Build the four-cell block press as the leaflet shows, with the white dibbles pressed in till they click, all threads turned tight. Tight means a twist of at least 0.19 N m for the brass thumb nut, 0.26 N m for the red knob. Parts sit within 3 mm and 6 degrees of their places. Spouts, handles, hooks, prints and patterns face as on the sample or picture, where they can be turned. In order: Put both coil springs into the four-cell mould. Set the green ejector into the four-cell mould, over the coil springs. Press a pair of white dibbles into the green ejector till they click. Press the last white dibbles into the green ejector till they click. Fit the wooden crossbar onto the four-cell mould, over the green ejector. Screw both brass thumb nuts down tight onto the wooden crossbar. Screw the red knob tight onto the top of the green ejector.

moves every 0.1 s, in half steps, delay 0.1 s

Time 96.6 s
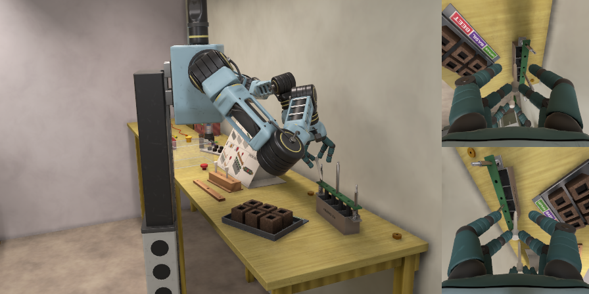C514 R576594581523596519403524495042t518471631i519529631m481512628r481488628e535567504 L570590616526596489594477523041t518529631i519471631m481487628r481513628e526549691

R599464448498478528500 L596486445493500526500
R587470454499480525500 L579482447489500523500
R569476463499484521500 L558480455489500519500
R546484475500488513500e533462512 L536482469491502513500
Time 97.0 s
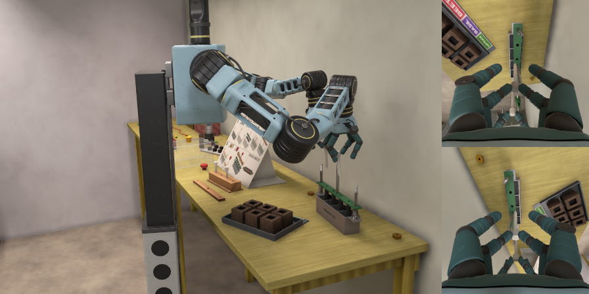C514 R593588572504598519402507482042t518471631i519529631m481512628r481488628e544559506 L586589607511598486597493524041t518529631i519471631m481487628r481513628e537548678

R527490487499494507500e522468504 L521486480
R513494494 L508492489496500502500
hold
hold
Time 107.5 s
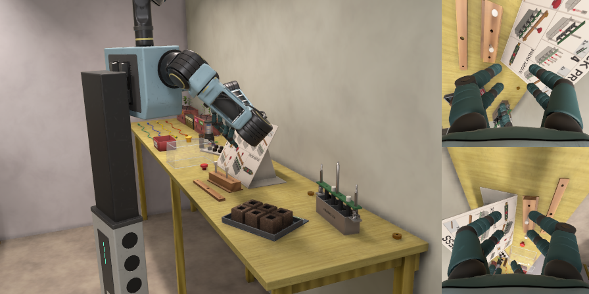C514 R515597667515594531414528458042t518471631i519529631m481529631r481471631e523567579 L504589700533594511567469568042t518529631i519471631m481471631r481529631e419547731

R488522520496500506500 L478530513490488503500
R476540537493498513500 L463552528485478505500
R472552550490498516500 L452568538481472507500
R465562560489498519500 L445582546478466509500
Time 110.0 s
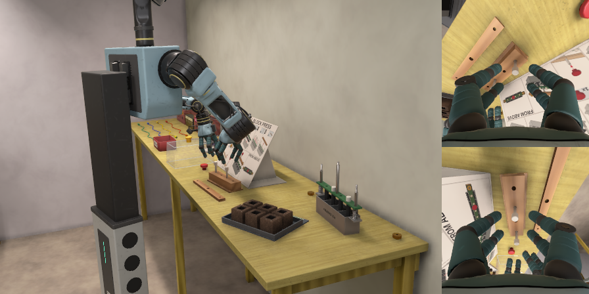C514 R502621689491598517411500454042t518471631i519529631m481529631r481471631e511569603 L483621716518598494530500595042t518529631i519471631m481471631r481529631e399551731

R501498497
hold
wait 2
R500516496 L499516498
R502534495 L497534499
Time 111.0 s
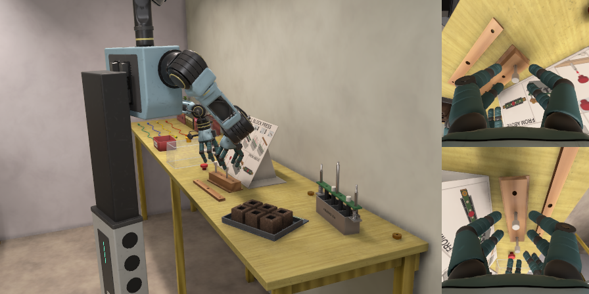C514 R503628688491598517411500454042t518471631i519529631m481529631r481471631e510570603 L483628716518598494530501595042t518529631i519471631m481471631r481529631e400554729

hold
hold
L498500496
hold
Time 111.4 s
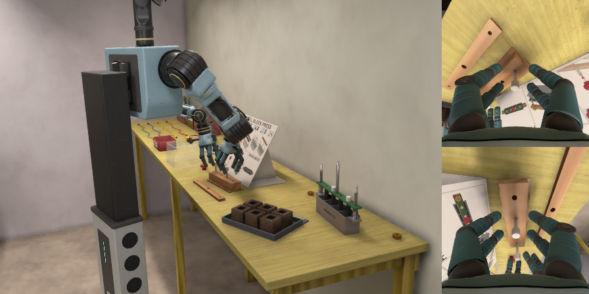C514 R503632688491598517411500454042t518471631i519529631m481529631r481471631e509571603 L483632716518598494530501595042t518529631i519471631m481471631r481529631e400555728

hold
L499498498503500501500
L496498497
hold
hold
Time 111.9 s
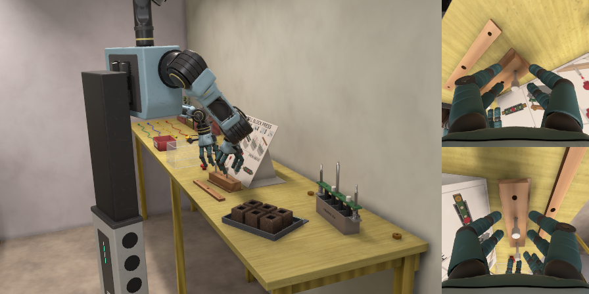C514 R503632688491598517411500454042t518471631i519529631m481529631r481471631e509571603 L483632716518598495530500595042t518529631i519471631m481471631r481529631e400555728

hold
hold
Lm500510501r500489501
Lm500519495r500481495
Lm500519495r500481495
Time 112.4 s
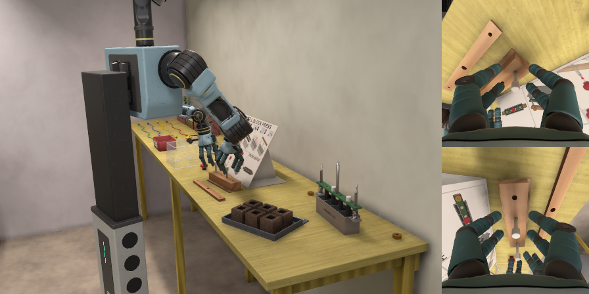C514 R503632688491598517411500454042t518471631i519529631m481529631r481471631e509571603 L482632716518598495530500595042t518529631i519471631m481476631r481524631e400555728

Lm500518493r500482493
Lm500517492r500483492
Lm500517492r500483492
hold
hold
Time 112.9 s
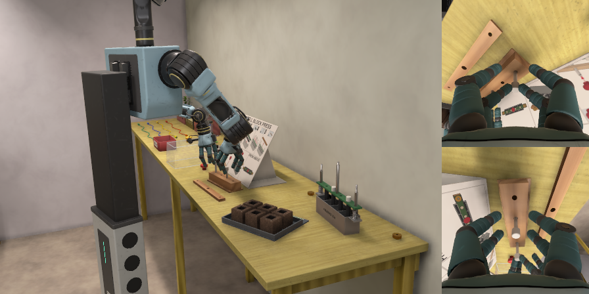C514 R503632688491598517411500454042t518471631i519529631m481529631r481471631e509571603 L482632716518598495530500595042t518529631i519471631m481488628r481512628e400555728

hold
Rm500490501r500511500
Rm500481495r500519495
Rm500481495r500519495
Rm500482493r500518493
Rm500483492r500517492
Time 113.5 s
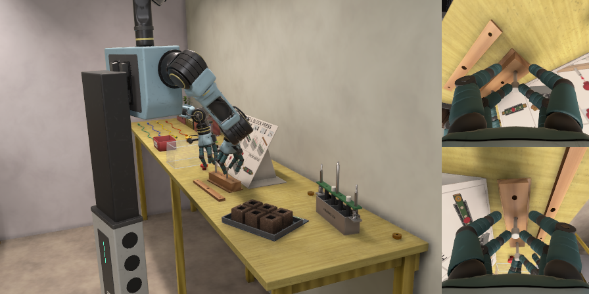C514 R503632688491598517411500454042t518471631i519529631m481514628r481486628e509571603 L482632716518598495530500595042t518529631i519471631m481488628r481512628e400555728

Rm500483491r500517491
Rm500483492r500517492
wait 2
R498482496 L499482498
R498462496 L499460498
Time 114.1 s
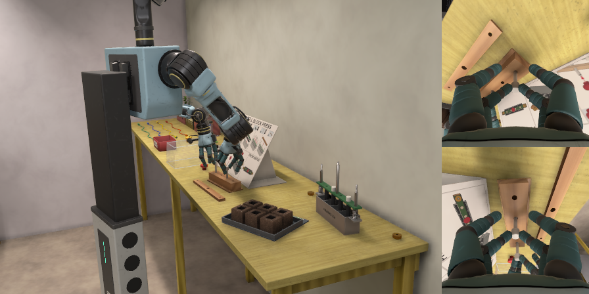C514 R503632688491598517411500454042t518471631i519529631m481513628r481487628e509571603 L482632716518598495530500595042t518529631i519471631m481488628r481512628e400555728

R500432496 L499430498
R502410495 L500406496
R504396489502498499500 L507388492503502496500e496460520
R511390481503498496500e525484492 L517382485506506495500
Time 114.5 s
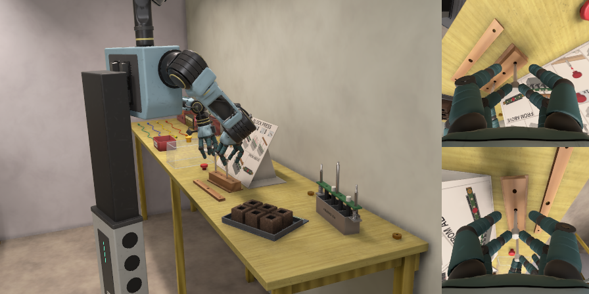C514 R503621688491598517411500454042t518471631i519529631m481513628r481487628e512569602 L483620716518598495530499595042t518529631i519471631m481488628r481512628e399552730

R524394463504498491500 L530382476512514492500
R537402448508498485500 L541386466515518490500
R549414433510496479500 L549390460519522488500
R556428420511496477500 L553392458521522487500
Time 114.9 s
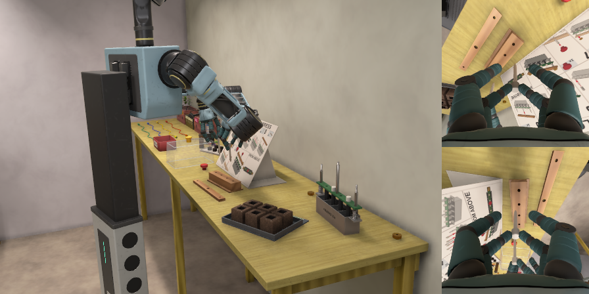C514 R508603682497598521412508453042t518471631i519529631m481513628r481487628e517567598 L488600713523597500537491592042t518529631i519471631m481488628r481512628e401546733

R563440412512494474500 L551394459521522487500
R564450409512494474500 L549396460521522487500
R558460419510494475500 L543408465517520489500
R547470434508496480500 L535424471516516492500
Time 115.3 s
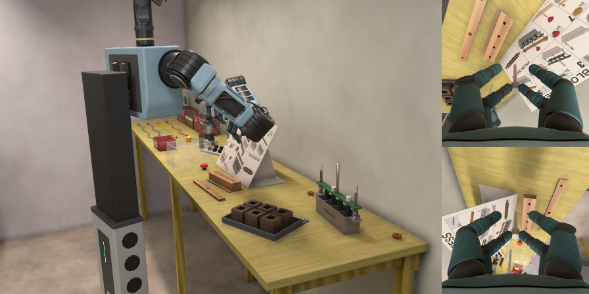C514 R519592668511595528416524452042t518471631i519529631m481513628r481487628e525564583 L497582706531595508548477585042t518529631i519471631m481488628r481512628e411544734

R528482459 L521452483
R512492480
R502498495499500498500
hold
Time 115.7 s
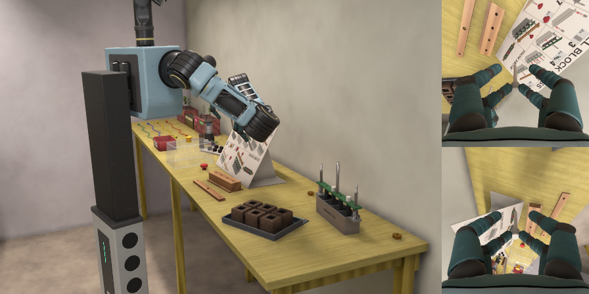C514 R524589661517593531418531451042t518471631i519529631m481513628r481487628e527562573 L501574703534593512552471581042t518529631i519471631m481488628r481512628e418542733

L497500499
hold
hold
B500500499
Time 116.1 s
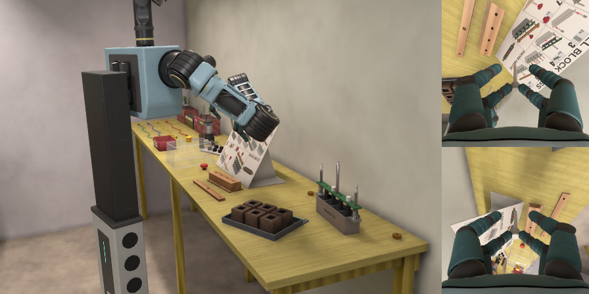C514 R524589662517593531419531451042t518471631i519529631m481513628r481487628e528562573 L501574704534593512552471581042t518529631i519471631m481488628r481512628e418542733

B503496493
B509489480
B516481465
B522475452
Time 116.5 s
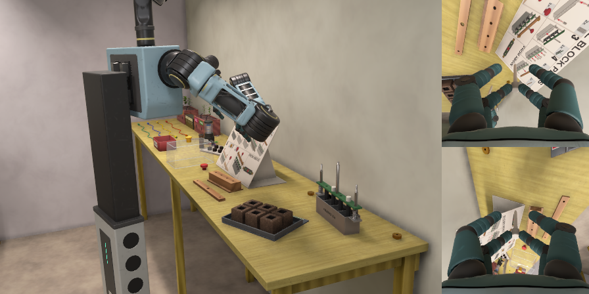C514 R528589657519593530417532454042t518471631i519529631m481513628r481487628e529562570 L507574700535593510555471579042t518529631i519471631m481488628r481512628e424542733

B526469442
B529464434
B530461429
B531460427
